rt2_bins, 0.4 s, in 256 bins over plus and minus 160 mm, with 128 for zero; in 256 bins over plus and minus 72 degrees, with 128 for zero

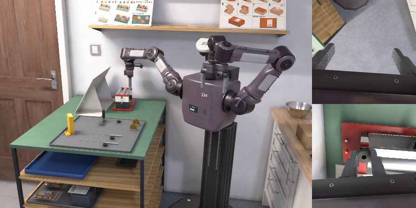R -52 -785 147, 0 0 -100, 64 77 0, 23. L 259 165 384, 0 0 -100, 0 100 0, 110. Base. Camera 1447 940 779, -68 -66 -33, -70 72 2

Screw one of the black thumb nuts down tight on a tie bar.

0 128 128 128 128 128 46 252 128 128 128 128 128 128 0 128 128 128
